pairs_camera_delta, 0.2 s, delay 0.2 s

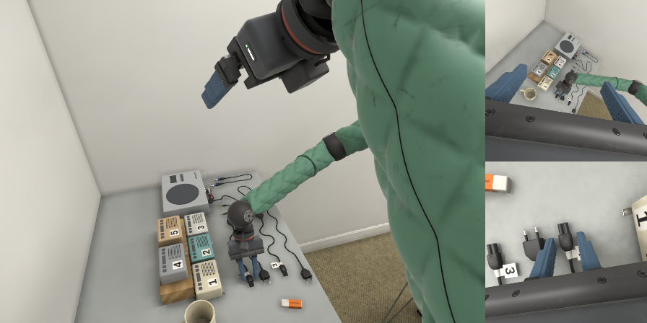R 22 373 919, 13 99 10, -97 15 -21, 32. L 9 -104 367, -40 16 90, 79 -44 43, 110. Camera 840, -1 -83 -55

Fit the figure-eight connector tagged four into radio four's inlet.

R: position x=+0 y=+1 z=+1 | L: position x=+0 y=+0 z=+0 rotation rx=+0.0 ry=+0.0 rz=+0.0
